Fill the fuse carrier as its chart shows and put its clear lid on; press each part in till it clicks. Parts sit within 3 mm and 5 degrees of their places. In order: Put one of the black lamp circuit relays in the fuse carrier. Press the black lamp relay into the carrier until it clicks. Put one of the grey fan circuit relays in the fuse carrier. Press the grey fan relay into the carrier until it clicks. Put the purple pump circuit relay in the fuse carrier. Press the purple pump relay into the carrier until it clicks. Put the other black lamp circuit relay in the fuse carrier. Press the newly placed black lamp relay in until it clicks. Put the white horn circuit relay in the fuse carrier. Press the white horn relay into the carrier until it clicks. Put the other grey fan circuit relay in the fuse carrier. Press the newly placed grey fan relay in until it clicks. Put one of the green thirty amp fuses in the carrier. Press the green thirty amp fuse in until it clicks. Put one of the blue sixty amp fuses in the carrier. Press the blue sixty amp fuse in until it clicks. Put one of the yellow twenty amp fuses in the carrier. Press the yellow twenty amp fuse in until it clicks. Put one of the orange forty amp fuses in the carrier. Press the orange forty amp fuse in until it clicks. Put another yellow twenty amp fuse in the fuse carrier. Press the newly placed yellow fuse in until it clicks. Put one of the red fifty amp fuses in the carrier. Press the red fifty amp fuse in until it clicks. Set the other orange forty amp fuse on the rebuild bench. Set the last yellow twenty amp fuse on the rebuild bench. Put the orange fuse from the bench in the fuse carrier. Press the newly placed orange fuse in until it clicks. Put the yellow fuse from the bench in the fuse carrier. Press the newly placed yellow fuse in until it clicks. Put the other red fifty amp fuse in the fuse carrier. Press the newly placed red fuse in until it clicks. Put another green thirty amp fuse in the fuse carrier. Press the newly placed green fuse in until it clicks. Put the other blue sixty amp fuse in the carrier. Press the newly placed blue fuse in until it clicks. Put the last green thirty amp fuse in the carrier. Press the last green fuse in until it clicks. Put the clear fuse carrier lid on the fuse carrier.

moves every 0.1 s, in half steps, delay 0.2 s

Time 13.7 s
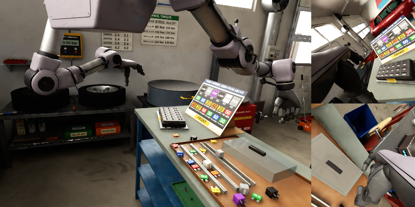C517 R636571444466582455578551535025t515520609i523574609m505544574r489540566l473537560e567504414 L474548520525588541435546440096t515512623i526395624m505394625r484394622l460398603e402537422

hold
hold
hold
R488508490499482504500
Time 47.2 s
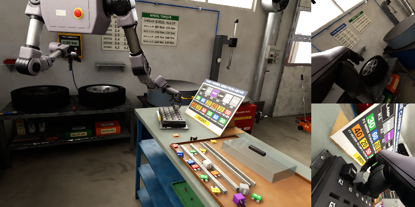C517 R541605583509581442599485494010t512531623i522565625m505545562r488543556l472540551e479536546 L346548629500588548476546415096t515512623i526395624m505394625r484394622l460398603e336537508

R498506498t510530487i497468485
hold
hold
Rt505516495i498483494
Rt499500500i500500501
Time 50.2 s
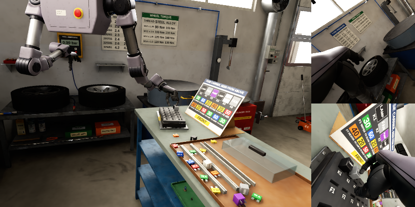C517 R535601582511581442598483494021t515521624i523570625m505543574r489540566l473538559e475538542 L346548629500588548476546415096t515512623i526395624m505394625r484394622l460398603e336537508

R489524496i500501501
Ri500502501
R491522493
R495520491
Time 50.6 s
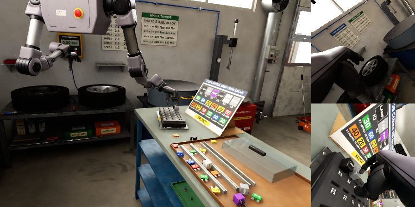C517 R536602583512581442598482494021t515521624i523570625m505543574r489540566l473538559e475538542 L347548629500588548476546415096t515512623i526395624m505394625r484394622l460398603e336537508

Ri501504501
hold
Ri501505502
hold
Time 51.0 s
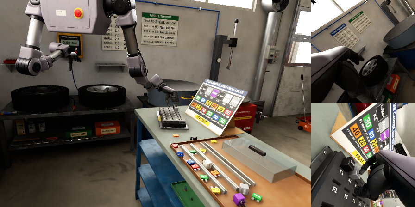C517 R535603582511581442598482494020t515521624i522569625m505543574r489540566l473538559e474538542 L346548629500588548476546415096t515512623i526395624m505394625r484394622l460398603e336537508

R495508495i501506502
R500488498
R504466497
R506444501i500501500
R500454500i500497499
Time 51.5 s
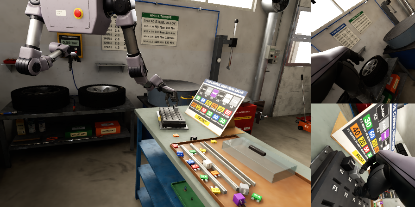C517 R534602582510581442598484494022t515521624i523573627m505543574r489540566l473538559e475538541 L346548629499588548476546415096t515512623i526395624m505394625r484394622l460398603e336537508

R498476500
hold
Ri500499500
hold
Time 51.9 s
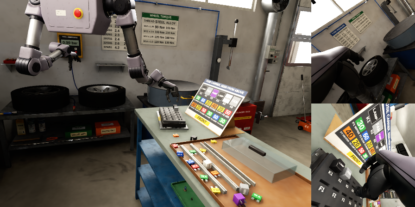C517 R535594582509581442599485494022t515521624i523572626m505543574r489540566l473538559e476539538 L346548629500588548476546415096t515512623i526395624m505394625r484394622l460398603e336537508

hold
B499500499
B497498492
B494495480
B489491464
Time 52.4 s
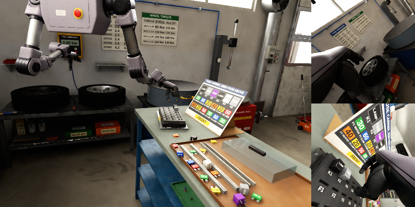C517 R535594582509581442599485494021t515521624i523571626m505543574r489540566l473538559e476539538 L346548629500588548476546415096t515512623i526395624m505394625r484394622l460398603e336537508

B485488450
B481486438
B477484429
B475483424
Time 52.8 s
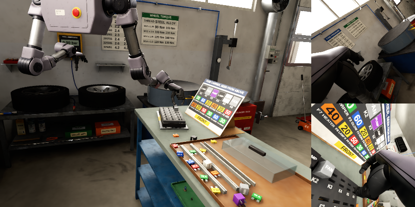C517 R544594561503581441597485483021t515521624i523571626m505543574r489540566l473538559e480539527 L362548629505588548467546418096t515512623i526395624m505394625r484394622l460398603e338537510

R500500498 B475482421
B476483424
B478484429
B480486438
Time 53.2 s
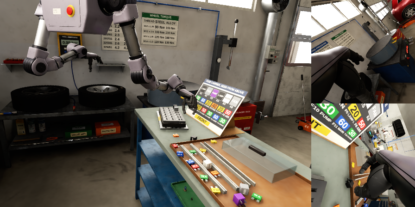C517 R555594518490581442592485463021t515521624i523571626m505543574r489540566l473538559e485539499 L392548624515588545450546427096t515512623i526395624m505394625r484394622l460398603e343537512

B484489448
B488491460
B493495476
hold
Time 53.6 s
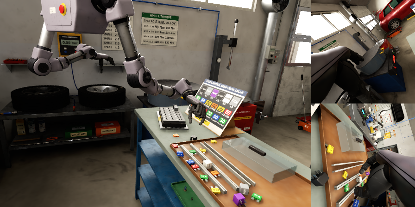C517 R557593483480581445584485448021t515521624i523571626m505543574r489540566l473538559e484539475 L414548615522588542438546436096t515512623i526395624m505394625r484394622l460398603e347537514

hold
hold
hold
hold
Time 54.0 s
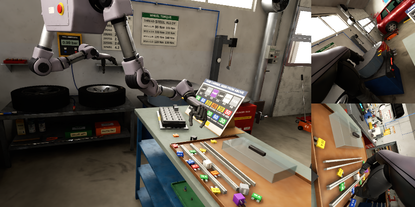C517 R557594478479581445582485446021t515521624i523571626m505543574r489540566l473538559e484539470 L417548614523588542437546438096t515512623i526395624m505394625r484394622l460398603e348537514

hold
R508506471497494496500
R515514437493488495500
R518522404489482494500
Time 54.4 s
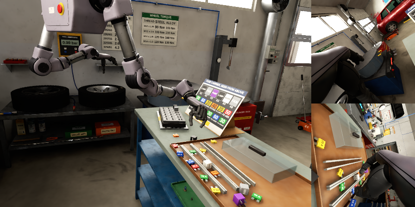C517 R557594478479581445583485446021t515521624i523571626m505543574r489540566l473538559e484539470 L417548614524588542437546438096t515512623i526395624m505394625r484394622l460398603e348537514

R521524394489478492500
R523526379489474492500
R524524375489472492500
R525524369489470494500
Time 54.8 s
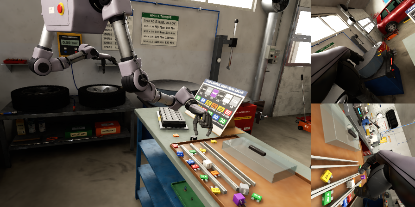C517 R562598459491577437588477459021t515521624i523571626m505543574r489540566l473538559e482539456 L417548614524588542437546438096t515512623i526395624m505394625r484394622l460398603e347537514

R525522369489470494500
R523518369492470497500
R523516369492470499500
R523514369492470501500
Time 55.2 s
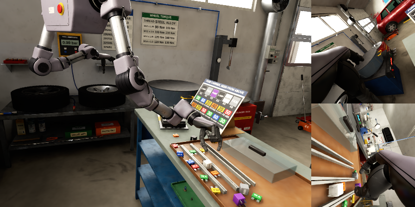C517 R568602432508572431593470480021t515521624i523571626m505543574r489540566l473538559e480536435 L417548614524588541437546438096t515512623i526395624m505394625r484394622l460398603e347537514

R525514367495470505500
R528514373497472508500
R529514383500476512500
R526516399502480516500
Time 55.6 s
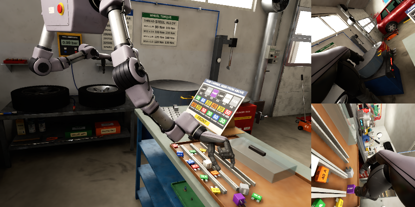C517 R573605405520569431596472501021t515521624i523571626m505543574r489540566l473538559e481527417 L417548614524588541437546438096t515512623i526395624m505394625r484394622l460398603e347537514

R521516420502486516500
R512510456502492512500
R504504485
hold
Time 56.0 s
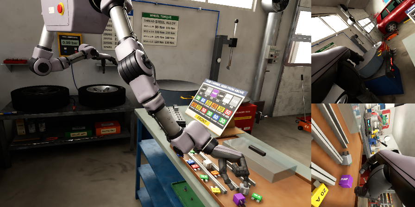C517 R578608386522571433598482513021t515521624i523571626m505543574r489540566l473538559e487520411 L417548614524588542437546438096t515512623i526395624m505394625r484394622l460398603e347537514

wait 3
R500500502
R501500504
hold
hold
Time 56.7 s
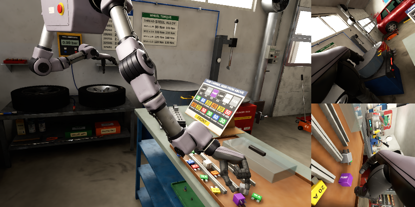C517 R578609385521572434598483514021t515521624i523571626m505543574r489540566l473538559e488520411 L417548614524588542437546438096t515512623i526395624m505394625r484394622l460398603e348537514

hold
R500516500500498498500
R500530500500496498500
R500536502
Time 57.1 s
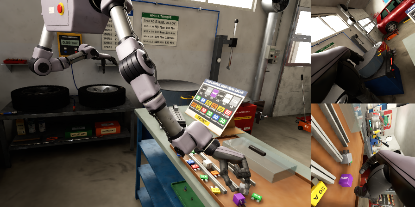C517 R579609386522572434598483514021t515521624i523571626m505543574r489540566l473538559e488520411 L417548614524588542437546438096t515512623i526395624m505394625r484394622l460398603e348537514

R502532500
R502528500
R498524500
R498518500
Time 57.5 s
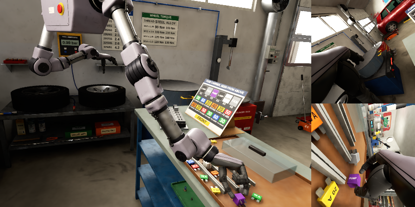C517 R579616386523571434597482515021t515521624i523571626m505543574r489540566l473538559e492524419 L417548614524588542437546438096t515512623i526395624m505394625r484394622l460398603e348537514

R500512500
hold
hold
hold
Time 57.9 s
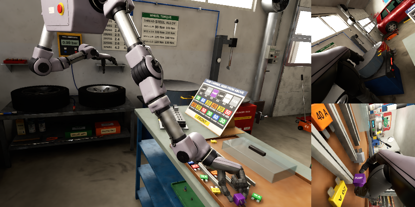C517 R579619386523571434597482515021t515521624i523571626m505543574r489540566l473538559e496525425 L417548614524588542437546438096t515512623i526395624m505394625r484394622l460398603e348537514

Rt500502500i500497500
R500500500t500505500i500494500
Ri500494500
Rt500505500i500494500
Rt500504500
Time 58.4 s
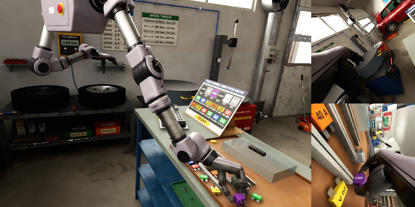C517 R579619386523572434597483515016t515524624i522567626m505543574r489540566l473538559e496525426 L417548614524588542437546438096t515512623i526395624m505394625r484394622l460398603e348537514

Rt500505499i499493498
Rt501516496i498483494m500500498r500500498l500500498
Rt503526491i498474489m500500497r500500497
Rt504528490i498473488m500500497l500500497
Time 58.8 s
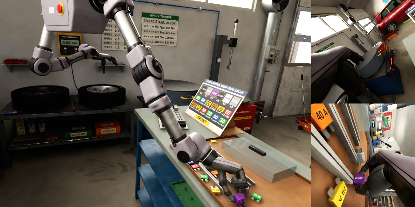C517 R579619386523572434597483515013t515526625i522564626m505543574r489540566l473538559e496525426 L417548614524588542437546438096t515512623i526395624m505394625r484394622l460398603e348537514

R500496500t505529489i498472487m500500497r500500497
R500488500m500500497r500500497l500500498
R500480498t506528490m500500497l500500498
R500472498m500500497r500500497l500500498
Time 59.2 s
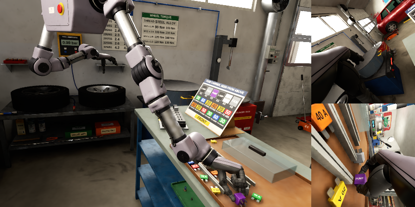C517 R579618386523572434597483515011t512528624i522564626m505543570r489540562l473538556e496525425 L417548614524588542437546438096t515512623i526395624m505394625r484394622l460398603e348537514

R502460500
R500454500t508528490m500500497r500501497l500501498
R500468500
R500486500500500500500
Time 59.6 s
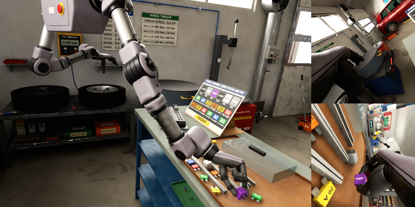C517 R579612386523572434597483515011t512528624i522563626m505543567r489540559l473538554e490522416 L417548614524588542437546438096t515512623i526395624m505394625r484394622l460398603e348537514

Rm500501498r500501499l500501498
hold
R499498504
R490492528505496495500m500501499r500501499l500501500
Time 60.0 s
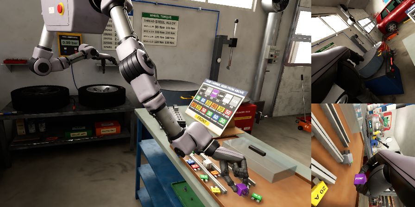C517 R579609386523572434597483515011t514528624i522563626m505544564r488542557l472539552e488520412 L417548614524588542437546438096t515512623i526395624m505394625r484394622l460398603e348537514

R482486555511494490500
R476484582519494489500
R476484600523494491500
R478486612527496492500
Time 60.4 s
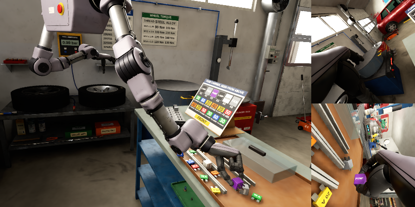C517 R576607394528574439596478517012t514528624i522563626m505545563r488543556l472540551e485519409 L417548614524588542437546438096t515512623i526395624m505394625r484394622l460398603e348537514

R479488622532496495500
R484492624534496499500
R486492627534496499500
R488494625535498501500
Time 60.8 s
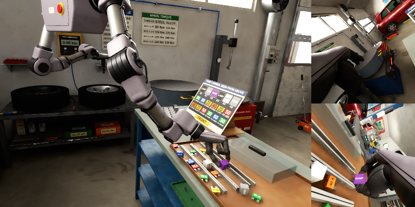C517 R572605418533583456594471514012t514528624i522563626m505545563r488543556l472540551e480518406 L417548614524588542437546438096t515512623i526395624m505394625r484394622l460398603e348537514

R484494628536498501500
R484494628537498503500
R482494624535500503500
R482494624533500503500t508528489
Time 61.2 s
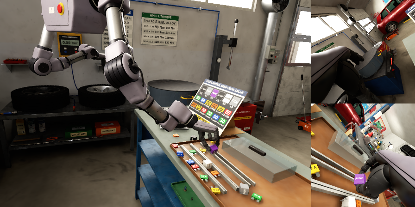C517 R569604444533592478594468508012t514528624i522563626m505545563r488543556l472540551e476523410 L417548614524588542437546438096t515512623i526395624m505394625r484394622l460398603e348537514

R480492626535500505500
R479492622533500505500
R477492623533500505500
R477492623533500507500
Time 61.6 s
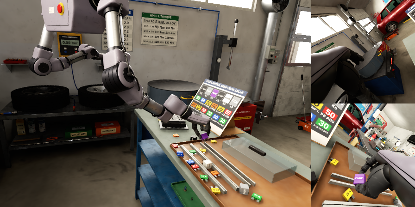C517 R565603471530595500595470500012t515528624i522564626m505545563r488543556l472540551e472530420 L417548614523588542437546438096t515512623i526395624m505394625r484394622l460398603e348537514

R477490623536500509500
R477488623534500509500
R475490621532500510500
R475490623532500512500
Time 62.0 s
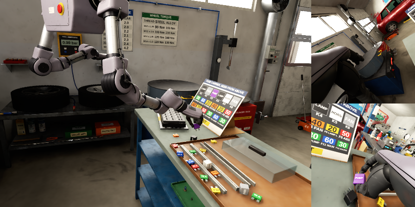C517 R560601497525594523597476493012t516528624i522564626m505545563r488543556l472540551e467537433 L417548614523588542437546438096t515512623i526395624m505394625r484394622l460398603e348537514

R475490623532500512500
R474490625532498513500
R473494621530498514500
R473494621531498516500
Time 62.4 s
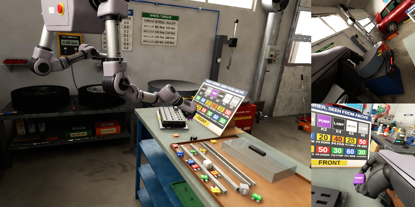C517 R555598523518588543598485489012t516528624i522564626m505545563r488543556l472540551e463542450 L417548614523588542437546438096t515512623i526395624m505394625r484394622l460398603e348537514

R471496621529498516500
R469496622527498518500
R471496617525498519500t505528489
R475496603521496517500
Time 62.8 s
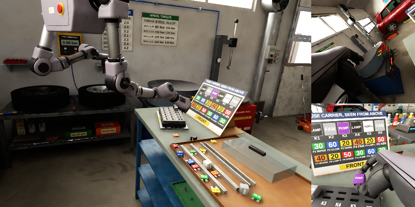C517 R548597549508579561599499488012t516528624i522564626m505545563r488543556l472540551e461543467 L417548614523588542437546438096t515512623i526395624m505394625r484394622l460398603e348537514

R478500586516496514500
R487514550509498509500
R495528519
R500532500
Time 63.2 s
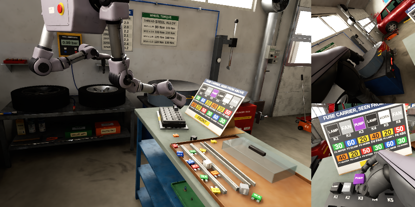C517 R543597569499570571599511491012t516528624i522564626m505545563r488543556l472540551e462540482 L417548614523588542437546438096t515512623i526395624m505394625r484394622l460398603e348537514

R502526498
R500514500
R500506498
hold
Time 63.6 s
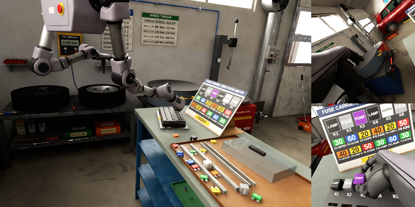C517 R543602570498570572599512491012t516528624i522564626m505545563r488543556l472540551e465540484 L417548614524588542437546438096t515512623i526395624m505394625r484394622l460398603e348537514

hold
R500508498t505531488i498469485
R498514498t505533487i497467484
R498516498
R500512500
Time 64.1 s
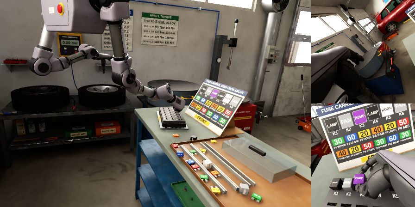C517 R543603570498570572599512491012t515528624i522564626m505545563r488543556l472540551e465540484 L417548614524588542437546438096t515512623i526395624m505394625r484394622l460398603e348537514

R500512500
R498514498
R497516496
R497516496
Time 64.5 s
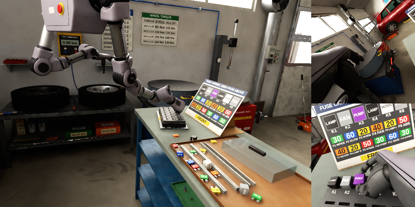C517 R542606570498569572599512491012t515528624i522563626m505545563r488543556l472540551e466539485 L417548614524588542437546438096t515512623i526395624m505394625r484394622l460398603e348537514

R497510496
R498504498
hold
R500502498
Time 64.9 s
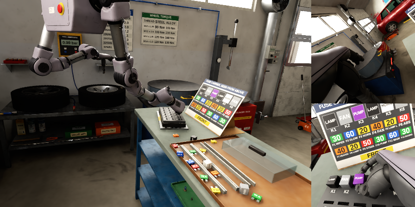C517 R542607570498569572599512491012t516527624i522563626m505545563r488543556l472540551e467539485 L417548614524588542437546438096t515512623i526395624m505394625r484394622l460398603e348537514

R500504498500500500500
hold
hold
Rt504526491i498475489
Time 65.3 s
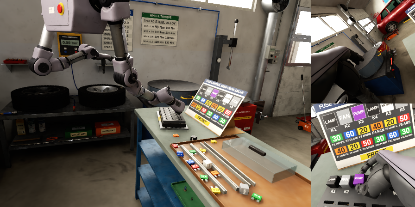C517 R542607570498569572599512491012t515527624i522563626m505545563r488543556l472540551e467539485 L417548614524588542437546438096t515512623i526395624m505394625r484394622l460398603e348537514

Rt501509498i499491497
Rt500499500i500501500
hold
R498502498i500501500
Rt500500499
Rt500498500i500502500
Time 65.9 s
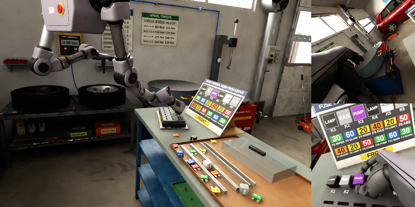C517 R542607570498569572599512491015t515525624i522565626m505545563r488543556l472540551e467539485 L417548614524588542437546438096t515512623i526395624m505394625r484394622l460398603e348537514

Rt500494500i501506500m500499503r500499503l500499502
Rt500495500i501507499m500498507r500499505l500499504
Rt500498500i500504499m500498507r500499505l500499504
R500498500i500501500m500499507r500499506l500499505
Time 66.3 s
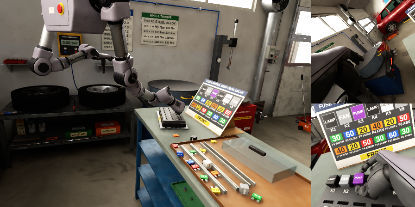C517 R542607570498569572599512491019t515523624i522568626m505545563r488543556l472540551e467539485 L417548614524588542437546438096t515512623i526395624m505394625r484394622l460398603e348537514

R502484500m500500505r500499505
R502470500r500499504l500499503
R500466500i500499500m500501502l500499502
R496472501
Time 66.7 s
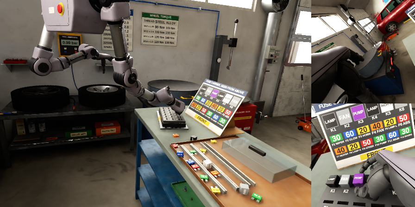C517 R542606570498569572599512491022t515521624i523572626m505543572r489541564l473539557e467539484 L417548614524588542437546438096t515512623i526395624m505394625r484394622l460398603e348537514

R482484499
R470494500
R465502499
R476504499
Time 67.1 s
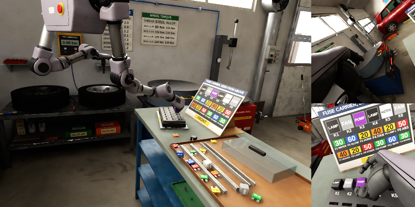C517 R541600570498569572599512491022t515521624i523571626m505544574r489540566l473538559e463540483 L417548614524588542437546438096t515512623i526395624m505394625r484394622l460398603e348537514

R490508499
R496512499
R498514498
R498514498
